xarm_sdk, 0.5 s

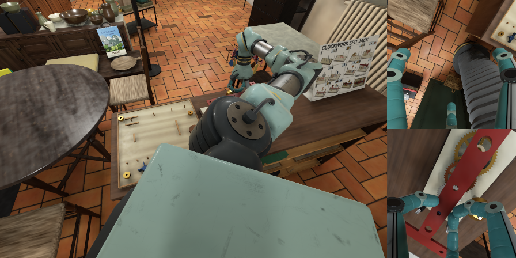R 30 -729 133, -13 18 -98, 62 -75 -22, 19, tips 0 -31 135, 5 8 128, -8 8 127. L 488 56 375, 0 0 -100, 0 -100 0, 142, tips 0 82 147, 71 -41 147, -71 -41 147. Base. Head -71 53. Camera 48 -74 657, 19 -57 -80, -95 -33 0
right.set_servo_cartesian([30.1, -729.4, 132.9, -167.5, -0.7, 39.2])
right.set_gripper_position(111)
right.move_thumb(0.0, -31.1, 134.7)
right.move_index(5.4, 8.0, 127.6)
right.move_middle(-7.8, 8.0, 126.9)
left.set_servo_cartesian([487.5, 56.4, 374.8, -179.9, 0.1, 0.1])
left.set_gripper_position(850)
left.move_thumb(0.0, 82.0, 146.6)
left.move_index(71.1, -41.0, 146.5)
left.move_middle(-71.1, -41.1, 146.5)
base.move(0.0, 0.0, 0.0)
head.move(-71.0, 53.0)

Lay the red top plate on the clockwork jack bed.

right.set_servo_cartesian([30.0, -730.1, 97.1, -166.8, -0.4, 39.8])
right.set_gripper_position(25)
right.move_thumb(0.0, -12.0, 122.3)
right.move_index(-4.5, -2.5, 117.7)
right.move_middle(1.3, -0.6, 119.0)
left.set_servo_cartesian([487.5, 56.3, 374.7, -180.0, 0.0, 0.1])
